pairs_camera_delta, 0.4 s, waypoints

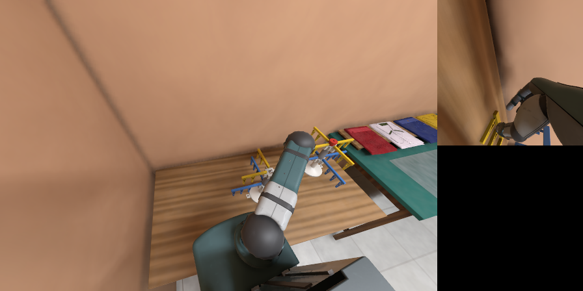R 546 33 1086, 69 40 60, -18 -71 68, 18, tips 15 24 124, 15 69 125, 6 44 74. Base. Head -20 48. Camera 881, 0 -67 -74

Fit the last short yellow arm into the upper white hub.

position x=+1 y=+6 z=+14 rotation rx=+1.9 ry=+1.6 rz=-3.4 grip=-1 thumb thumb_x=+0 thumb_y=+0 thumb_z=+0 index index_x=+0 index_y=+0 index_z=+0 middle middle_x=+0 middle_y=+0 middle_z=+0 | head pan=+0.2 tilt=+0.0
